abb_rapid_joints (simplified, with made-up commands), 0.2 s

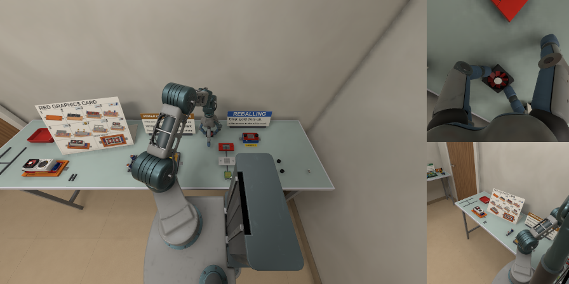R joints 60 53 47 84 0 48 -111, -36 -563 18, 0 0 -100, 100 -4 0, 45, tips 0 -32 157, 110 0 149, 0 32 157, -110 0 149. Torso joints 581. Base. Head -90 52. Camera -60 88 746, 0 -62 -79, -100 0 0
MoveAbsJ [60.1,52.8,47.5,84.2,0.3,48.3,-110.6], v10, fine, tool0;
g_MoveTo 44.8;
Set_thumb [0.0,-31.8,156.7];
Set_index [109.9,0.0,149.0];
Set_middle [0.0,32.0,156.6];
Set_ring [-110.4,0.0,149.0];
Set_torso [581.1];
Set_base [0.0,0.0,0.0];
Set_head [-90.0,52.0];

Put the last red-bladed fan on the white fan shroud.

MoveAbsJ [60.0,52.9,45.6,84.5,0.3,49.8,-110.6], v60, fine, tool0;
g_MoveTo 30.3;
Set_thumb [0.0,-22.6,153.8];
Set_index [102.8,0.0,153.0];
Set_middle [0.0,18.0,151.6];
Set_ring [-105.2,0.0,152.7];
Set_base [-0.1,0.0,0.0];
